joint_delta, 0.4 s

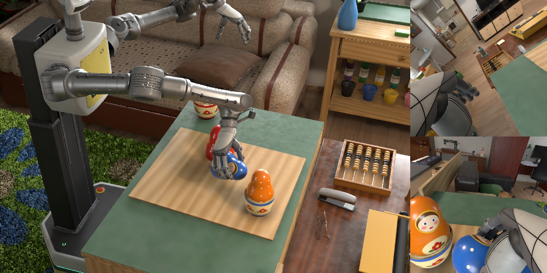R joints 104 34 -118 62 -89 88 -15, 748 -233 115, 41 -13 -90, -39 -92 -4, 66, tips 11 6 134, 25 88 135, 7 88 136, -11 91 131. L joints 53 72 -16 126 73 -101 54, 582 343 315, 0 0 -100, -100 0 0, 104, tips 9 10 133, 25 -112 135, 6 -113 135, -11 -113 131. Torso joints 690. Base. Camera 1040 -1551 1297, -23 76 -61, 96 29 -1

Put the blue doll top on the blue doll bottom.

R555508462633392467679485t503540493i498479497m500487498r500495499 B500500500
